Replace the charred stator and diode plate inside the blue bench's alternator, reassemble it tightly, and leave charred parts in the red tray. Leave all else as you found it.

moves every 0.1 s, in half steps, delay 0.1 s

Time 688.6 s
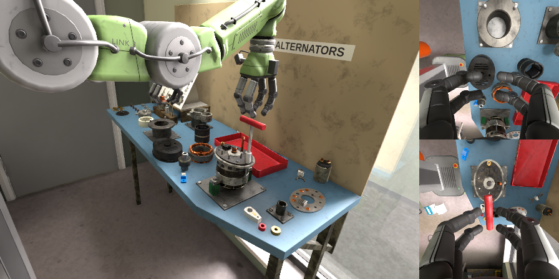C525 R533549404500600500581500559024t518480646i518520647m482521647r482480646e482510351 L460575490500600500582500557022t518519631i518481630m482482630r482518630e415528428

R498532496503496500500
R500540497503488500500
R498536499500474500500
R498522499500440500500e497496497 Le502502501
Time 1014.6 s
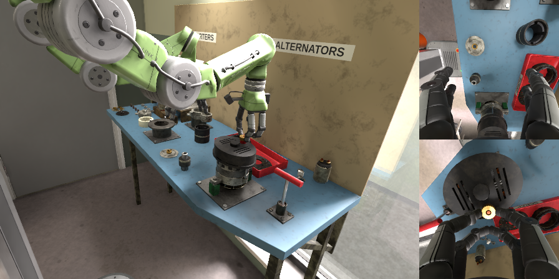C525 R536577423501600500477500597018t516483645i518517646m482505642r482495641e481524368 L483575468500600500582500557126t519574647i518427647m482427647r482574647e419534431

R492496494502526501500t502526487i499462477m500475484r500525484
Rt503524488i499463479m500477486r500523486
R491496498t503523489i499464480m500478487r500522487
Ri499465481r500521488
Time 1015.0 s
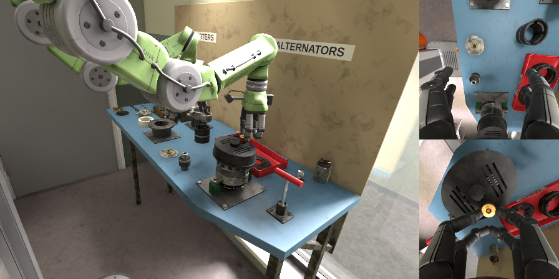C525 R536577422501600500494500600018t516483645i518517646m482505642r482495642e481525368 L483575468500600500582500557126t519574647i518427647m482427647r482574647e419535430

Rt501512495i499481492m500489494r500511494
Rt500501500i500499500m500499500r500501500
Rt500499500i500501500m500501500r500499500
Rt501499500i500501500m500501500r500499500
Rt501499499i500501499m500501499r500499499
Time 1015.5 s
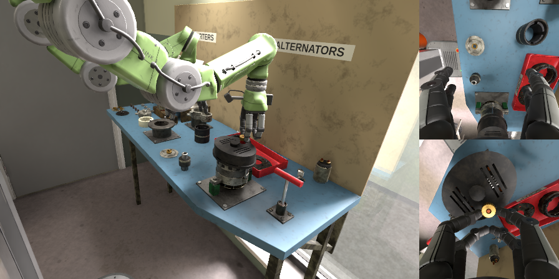C525 R536577422500600500494500600023t515481646i518519647m482507643r482493643e481525368 L483575468500600500582500557126t519574647i518427647m482427647r482574647e419534430

Rt500498499i500501499m500502499r500498499
Rt501491500i500508500m500514502r500486502
Rt502489501i500509500m500517504r500483504
Rt502493501m500517504r500484504
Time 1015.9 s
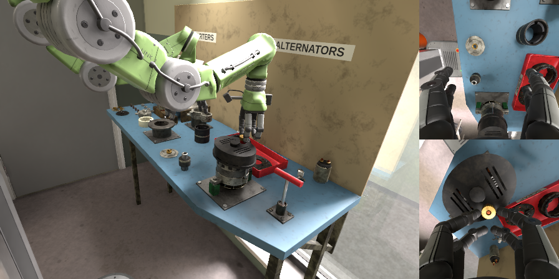C525 R535577422500600500495500600032t516476646i518523646m482513643r482487643e481525368 L483575468500600500582500557126t519574647i518427647m482427647r482574647e419534431

Rt501499500i500503500r500489502
Rt501501500m500506501r500494501
hold
hold
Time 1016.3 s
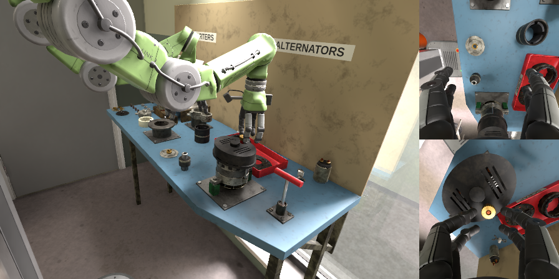C525 R535577422500600500495500600041t518472646i518528646m482527646r482473646e481525368 L483575468500600500582500557126t519574647i518427647m482427647r482574647e419534431

hold
Rt500504500i500495500m500495500r500505500
Rt500510500i500490500m500489500r500510500
Rt500511500i500489500m500489500r500511500
Rt500502500i500499500m500499500r500501500
Rt500508497i500487495m500487495r500513495
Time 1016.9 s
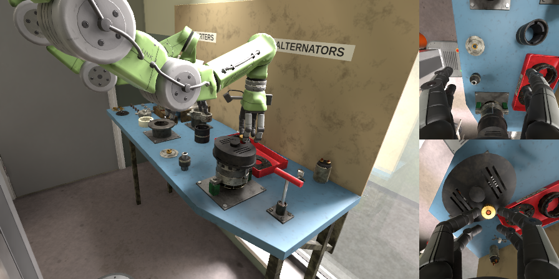C525 R536577422500600500494500600025t519480646i518521646m482520646r482480646e481525368 L483575468500600500582500557126t519574647i518427647m482427647r482574647e419534431

Rt500520491i500471486m500471486r500529486
Rt500533482i500455472m500456472r500544472
Rt500533481i500455470m500464475r500536475
R498498496500512500500t500534481i500455470r500532478
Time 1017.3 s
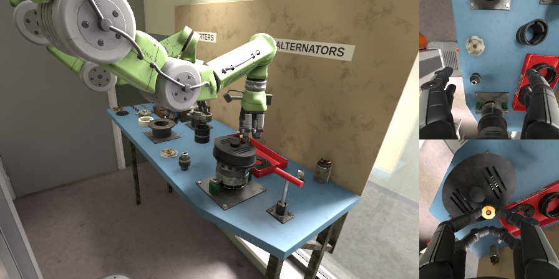C525 R536577422500600500494500600019t519482645i518517645m482505641r482495640e481525368 L483575468500600500582500557126t519574647i518427647m482427647r482574647e419534431

R498498493500534500500m500469478
R497498487500562500500t500533481i500456471
R494498485500586500500r500531478
R494498485500588500500t501532482i500456472m500470479r500530479
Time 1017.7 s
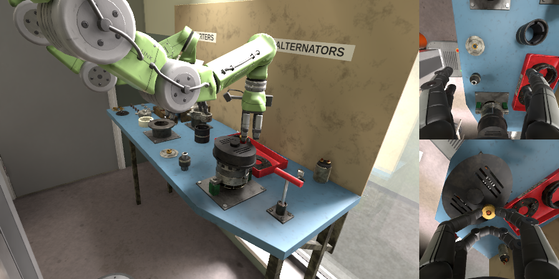C525 R535577421500600500517500599018t517483645i518517645m482505641r482496641e481526367 L483575468500600500582500557126t519574647i518427647m482427647r482574647e419534431

R497498487498578499500t501530483i500457473m500470480r500529480
R502498488500554500500t502529484i500458474m500471481r500528481
R503498490500526500500t502528485i500459475m500472482r500527482
Rt501526487i499463478m500474483r500525484
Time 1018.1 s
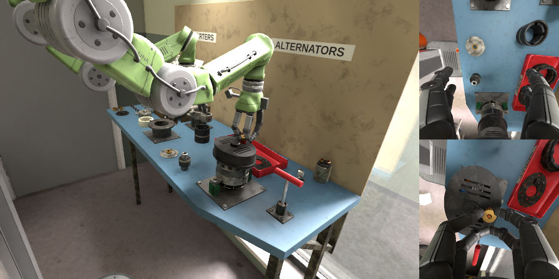C525 R533577420500600500564500577014t518485644i518515645m482505641r482495641e480528366 L482575468500600500582500557126t519574647i518427647m482427647r482574647e419534431

Rt501524488i499465480m500475485r500524485
R509498489500502497500t501523489i499466481m500477486r500523486
Rt501522489i499467481r500522487
Rt500521490i499468483m500479488r500520488
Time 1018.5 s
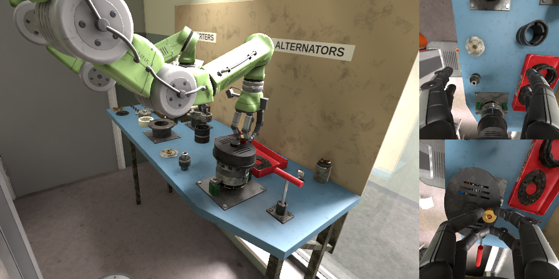C525 R533577420499600500566500575014t518485645i518515645m482505642r482495641e480528366 L483575468500600500582500557126t519574647i518427647m482427647r482574647e419534431

Rt500511496i500483493m500489495r500511495
Rt499500500i500499500m500499500r500501500
Rt500499500i500501500m500501500r500499500
Rt500499499r500499499
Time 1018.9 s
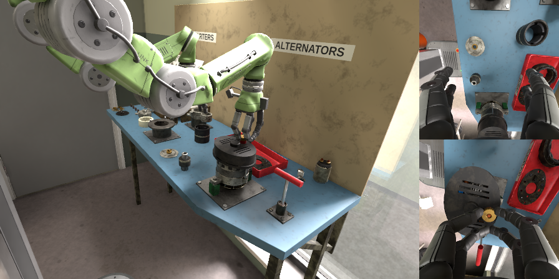C525 R533577420500600500566500575019t518483646i518517646m482506643r482494642e480528366 L483575468500600500582500557126t519574647i518427647m482427647r482574647e419534431

Rt500499499i500500499m500501499r500499499
Rt500499499i500500499m500502499r500498499
Rt500491501i500508500m500514503r500486503
Rt500488502i500511501m500517504r500483504
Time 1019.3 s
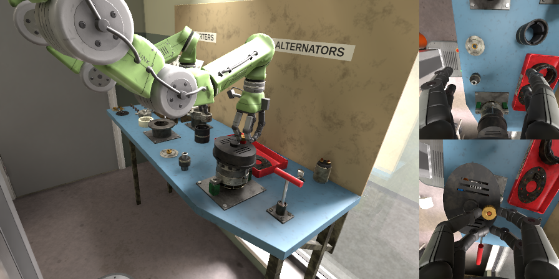C525 R534577419500600500567500574024t518480645i518520646m482508642r482492642e480528366 L483575468500600500582500557126t519574647i518427647m482427647r482574647e419534431

R501498496500500500500t500488501i500511501m500517504r500483504
Rt500494501i500504501
Rt500497500m500506501r500494501
Rr500497501
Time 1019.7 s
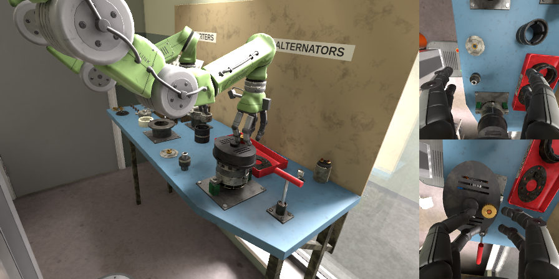C525 R535577419500600500567500574045t518469646i518530647m482526646r482474646e480528365 L483575468500600500582500557126t519574647i518427647m482427647r482574647e419534431

hold
Rt500500501
Rm500501500
Rt500501501
hold
R498494499e505510504 Le506512502
R497484500t500501500
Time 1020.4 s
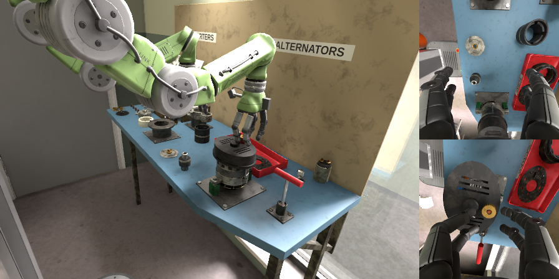C525 R534577419500600500567500574044t518469647i518529647m482528646r482472647e480528366 L483575468500600500582500557126t519574647i518427647m482427647r482574647e419534431

R497468500t500502500
R498452499t500502499
R497454497
R497462497
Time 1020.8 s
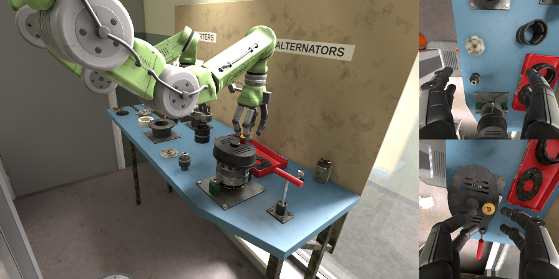C525 R534571419500600500567500574042t518471647i518529647m482528646r482472647e481528366 L483575468500600500582500557126t519574647i518427647m482427647r482574647e419536431

R498476499
R498488499
hold
R498498499
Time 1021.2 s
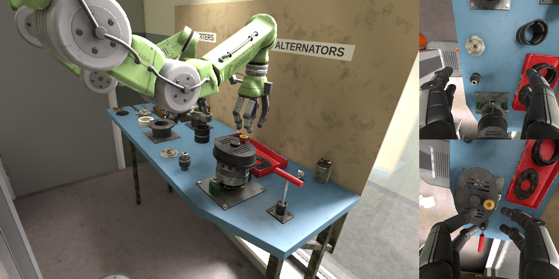C525 R534566419500600500567500574041t518472646i518529647m482528646r482472647e481525367 L483575468500600500582500557126t519574647i518427647m482427647r482574647e419536431

hold
hold
hold
hold
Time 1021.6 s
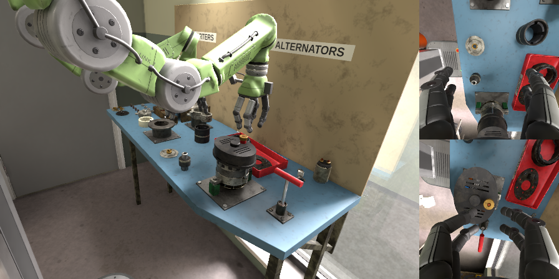C525 R534566419500600500567500574041t518472646i518529647m482528646r482472647e481525367 L483575468500600500582500557126t519574647i518427647m482427647r482574647e419536431

hold
hold
hold
hold
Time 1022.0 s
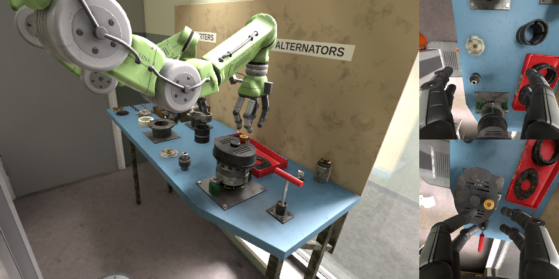C525 R534566419500600500567500574041t518472646i518529647m482528646r482472647e481525367 L483575468500600500582500557126t519574647i518427647m482427647r482574647e419536431

hold
hold
hold
hold
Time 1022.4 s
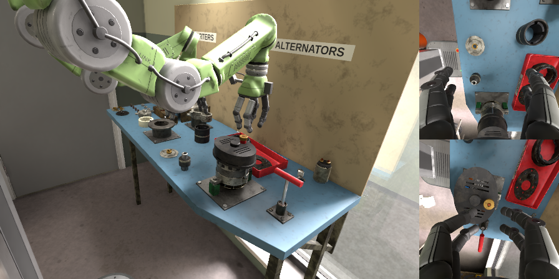C525 R534566419500600500567500574041t518472646i518529647m482528646r482472647e481525367 L483575468500600500582500557126t519574647i518427647m482427647r482574647e419536431

done
